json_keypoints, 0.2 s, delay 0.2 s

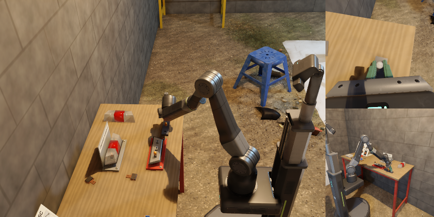R 472 -390 885, 13 -47 -87, -96 -28 0, 18. Base. Camera 310 1115 2165, 9 -78 -62, -100 -8 -6
{"arm": {"points": [456.3, -333.8, 989.3, 490.5, -385.0, 884.6, 453.9, -395.5, 884.7]}, "base": [0.0, 0.0, 0.000]}

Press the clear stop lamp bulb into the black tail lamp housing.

{"arm": {"points": [454.9, -320.1, 1013.5, 488.8, -370.1, 908.8, 460.4, -380.5, 908.9]}, "base": [0.0, 0.1, 0.000]}
